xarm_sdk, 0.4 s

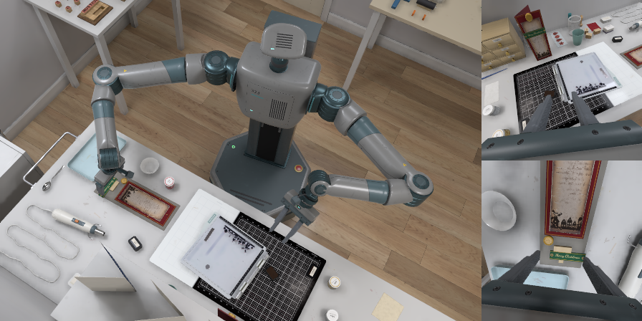R 563 -526 41, -2 -23 -97, 98 -18 2, 108. L 584 200 184, 56 -27 -79, -44 -90 0, 51. Base. Camera 1116 172 1676, -45 -12 -88, -34 94 4
right.set_servo_cartesian([562.8, -526.1, 41.0, 178.8, 13.4, 79.1])
right.set_gripper_position(720)
left.set_servo_cartesian([583.6, 200.1, 184.2, -179.8, -38.0, -25.9])
left.set_gripper_position(338)
base.move(0.0, 0.0, 0.0)

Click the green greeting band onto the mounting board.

right.set_servo_cartesian([563.0, -525.2, 43.6, 178.8, 13.4, 79.0])
left.set_servo_cartesian([583.7, 200.0, 184.3, -179.8, -38.0, -25.9])
